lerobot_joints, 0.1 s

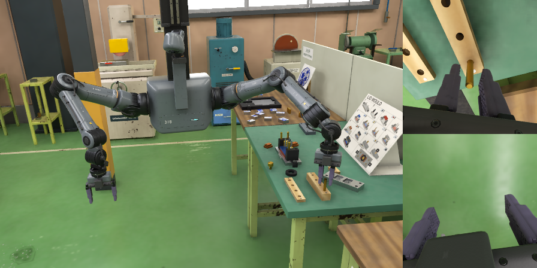R joints -36 127 8 124 -46 7 142, 363 -393 782, 0 0 -100, 0 -100 0, 94. L joints -56 143 18 61 -46 48 84, 609 515 896, 10 -7 -99, 57 82 0, 28. Torso joints 268. Base. Camera 1716 -105 1574, -93 11 -36, 14 99 -4
{"right_j1.pos": -36.2, "right_j2.pos": 126.7, "right_j3.pos": 7.7, "right_j4.pos": 124.4, "right_j5.pos": -46.4, "right_j6.pos": 6.6, "right_j7.pos": 141.6, "right_grip.pos": 100, "left_j1.pos": -56.2, "left_j2.pos": 143.4, "left_j3.pos": 18.1, "left_j4.pos": 60.6, "left_j5.pos": -46.5, "left_j6.pos": 47.8, "left_j7.pos": 83.6, "left_grip.pos": 30, "t1.pos": 268.5, "forward.pos": 0.0, "left.pos": 0.0, "turn_left.pos": 0.0}

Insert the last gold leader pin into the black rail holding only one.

{"right_j1.pos": -36.2, "right_j2.pos": 126.7, "right_j3.pos": 7.7, "right_j4.pos": 124.4, "right_j5.pos": -46.4, "right_j6.pos": 6.6, "right_j7.pos": 141.6, "right_grip.pos": 100, "left_j1.pos": -56.2, "left_j2.pos": 143.4, "left_j3.pos": 18.0, "left_j4.pos": 60.5, "left_j5.pos": -46.5, "left_j6.pos": 47.9, "left_j7.pos": 83.5, "left_grip.pos": 30, "t1.pos": 268.5, "forward.pos": 0.1, "left.pos": 0.0, "turn_left.pos": 0.0}
